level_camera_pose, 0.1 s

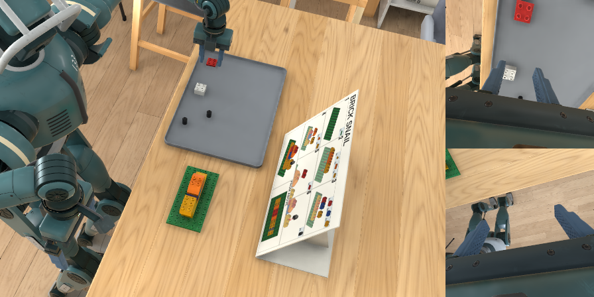R -206 915 439, 0 100 0, -28 0 -96, 110. L 58 1145 1165, 0 100 -1, 97 0 -23, 47. Base. Camera 1241, 7 81 58, 100 -8 0
R449729360500600500472500404110 L514786541500600499597500477047 B500500500

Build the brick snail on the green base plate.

L516788554500600500598500478047
